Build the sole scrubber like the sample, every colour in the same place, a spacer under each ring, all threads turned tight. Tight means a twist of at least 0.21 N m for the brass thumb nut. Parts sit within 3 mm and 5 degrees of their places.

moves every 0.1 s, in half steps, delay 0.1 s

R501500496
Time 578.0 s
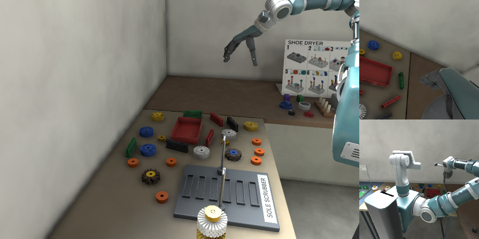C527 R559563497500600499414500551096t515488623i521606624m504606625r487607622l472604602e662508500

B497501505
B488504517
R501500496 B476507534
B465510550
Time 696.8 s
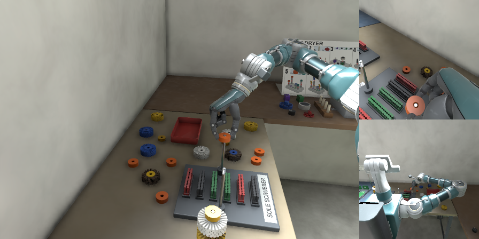C527 R534599415504593463401500490017t516524624i515567625m506545563r490543556l478542551e608555501

R500582498e492526501
R500586498t500514497e493528503
R502574498
R502554498
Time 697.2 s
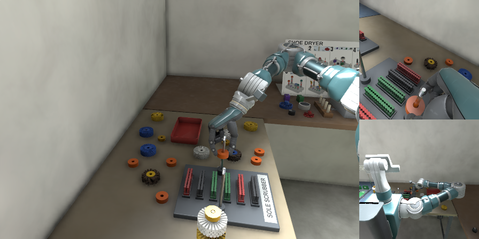C527 R534615415504593463401501489017t516523624i515567625m506545563r490543556l478542551e607560501

R500534498
R500524498
R500516498
R500514498
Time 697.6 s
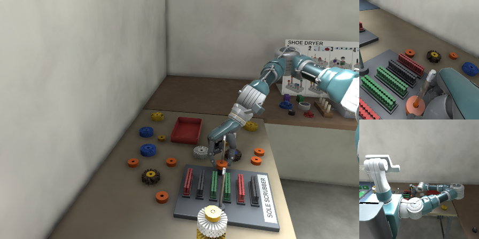C527 R534624415504593462401500489017t516523624i515567625m506545563r490543556l478542551e606563501

hold
hold
hold
R502500498500502500500t500507499i501494499
Rt500499500i500499500
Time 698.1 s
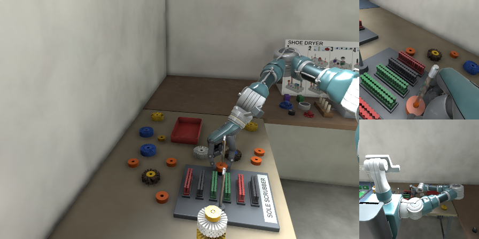C527 R534625414504593462401500489017t516523624i515567625m506545563r490543556l478542551e605564501

R500500498500502500500i500501500
R500496500t500499500i500501500
R501478506500498500500t500499500i500502500
R501454516500494502500t500498500i500503500
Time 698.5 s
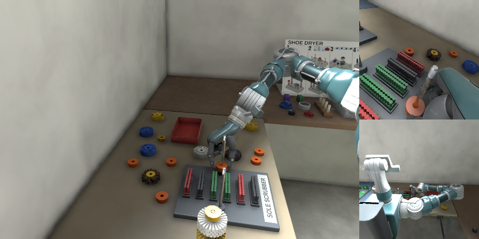C527 R534624415504593462400501491021t516521625i515568625m506545563r490543556l478542551e606563501

R498432524500490502500t500492500i500509500m500499504r500499504l501498502
R489416528500484500500t500488500i500514500m500498507r500499503l500499503e528470505
R471414525500480500500m500498507r500498506l501498505
R450424516500480500500i500507500m500500506r500499504l500499504
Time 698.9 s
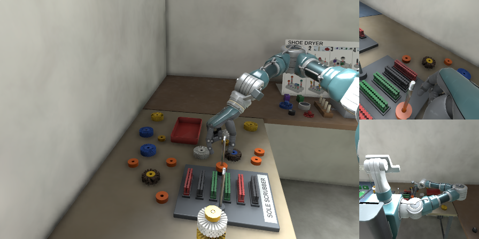C527 R533611420506593463401500484031t516514625i515577625m506544567r490542558l478541553e611560502

R427454499502480500500t500499500m500501504
R410482482502480500500m500501503r500500502l500500502
R406510471500480500500r500500502
R409526463500482500500l501500502e411504454
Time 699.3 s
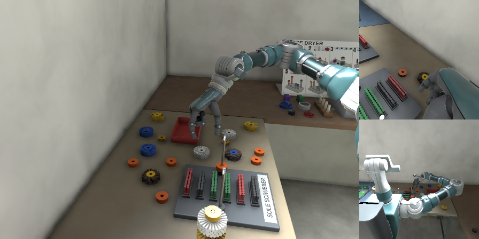C527 R516601420512593465405500468040t516509625i515584625m506544574r490541563l478540557e595555495

R414536458500482500500r500500502e412512448
R419538451500482502500e413520442
R427544444500482502500l500499501
R436548438502482502500r500499501
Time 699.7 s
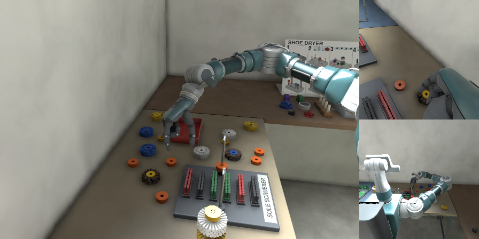C527 R499607413517593466410500457040t516509625i515584625m506544574r490541565l479540559e581558486

R450554430502482502500
R462552428500482502500
R474544439500488502500e455528445
R484532454500494502500e471516460
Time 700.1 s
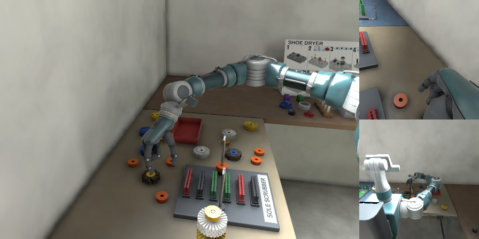C527 R487618397521593469418500443040t516509625i515584625m506544574r490540566l479539560e564567470

R494518475
hold
hold
hold
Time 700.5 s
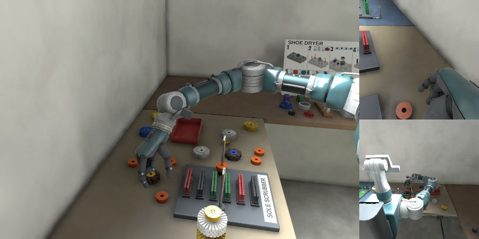C527 R486622393521593469418499442039t516509625i515584625m506544574r490540566l479539560e563568467

R508516489t500501500i500497500
R516530480502498498500t500504500i500495500
R518540479i500495500
R513542484i500495500
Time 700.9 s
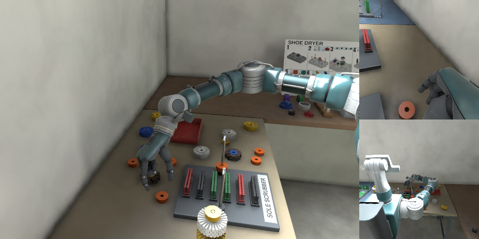C527 R488625391522593470419500442036t516511625i515581625m506544574r490540566l479539560e563570467

R508540491t499503500i500495500
R503532496i500495500
R502520498t500504500i500495500
R502512498t500504500i500495500
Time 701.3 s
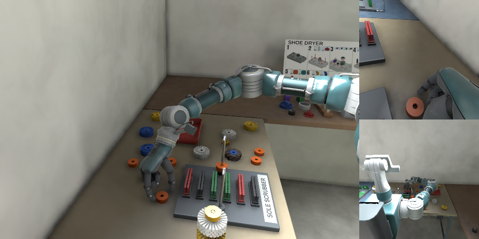C527 R489632389522593470419500442030t515514625i515575625m506544574r490540566l479539560e562573466

Rt500505500i500495500
Rt500505500i500495500
Rt500505500i500495500
Rt500506500i500495500
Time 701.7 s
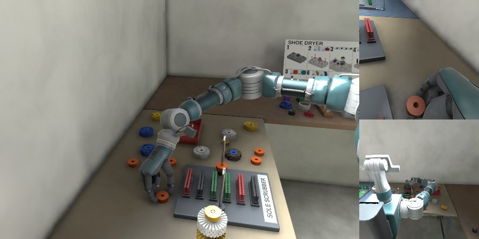C527 R489634389522593470419500442021t515520625i515569626m506544574r490540566l479539560e562574466

R502502498t500502499i500498499
Rt500506498i500494498m500500499r500500499l500501499
Rt500511497i501489497m500500497r500500497l501500497
Rt501514497i502487497l501501497
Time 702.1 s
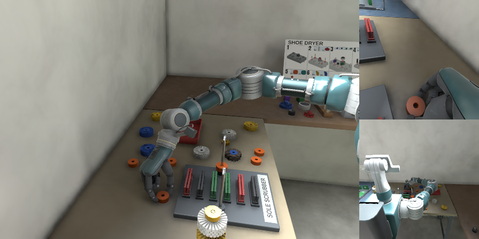C527 R489634389522593470419500442019t515522624i515567625m506544574r490540566l478539559e562574466

R505486497500504500500m500500497r500500497e503480505
R509462497500514500500m500500497r500500497l501500498e506458513
R517436497500524500500m500500497l500500498e515434521
R525420494500530500500m500500497r500500497l500500498e520416522
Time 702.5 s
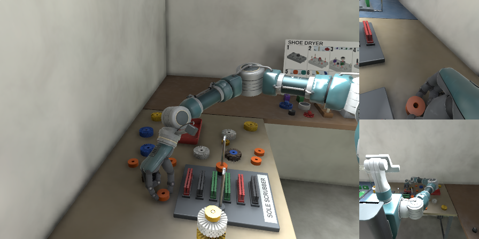C527 R489630389521593469416500445017t515523624i516567625m506544570r491540562l479540556e563570468

R534410494500534500500
R542408491500536500500m500500497r500500497l500501498
R555416489500538500500
R566424485500538500500m500500497r499501498l500501498
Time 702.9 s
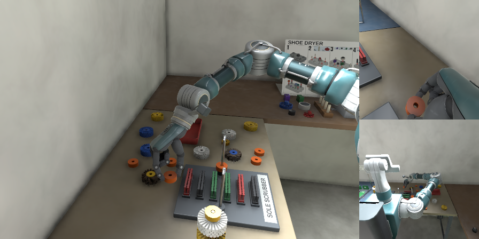C527 R495612388513593465406500466017t515523624i516567625m506544566r491540559l479540554e569550472

R574434483500538500500
R580444482500536500500e540430501
R587452481498536498500m500501499r500502499l500501499e537438496
R589460481498536498500
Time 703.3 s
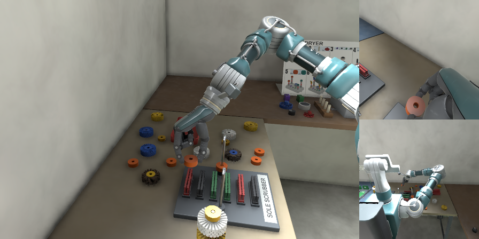C527 R510597385502593463400499492017t515523624i516567625m506544564r490541557l478541552e578533473

R580466482500532500500
R566474485500522498500
R545484490500512498500
hold
